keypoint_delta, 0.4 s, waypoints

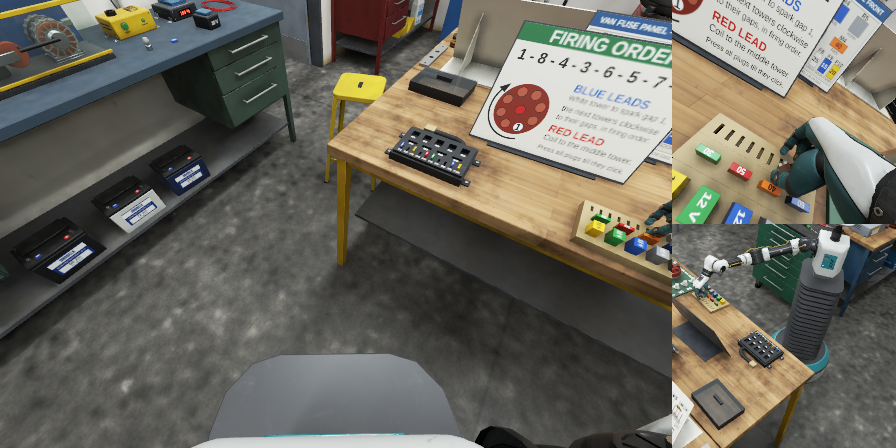R 729 494 349, -12 99 6, 58 2 81, 14, tips 15 26 124, 15 67 125, 6 44 70, -10 41 62, -21 40 56. Base. Camera 531, 0 81 59, 100 0 0

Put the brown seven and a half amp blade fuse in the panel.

R500496500497500497503500505t500499500i500501500m500500503r500500503l500500503 B500500500
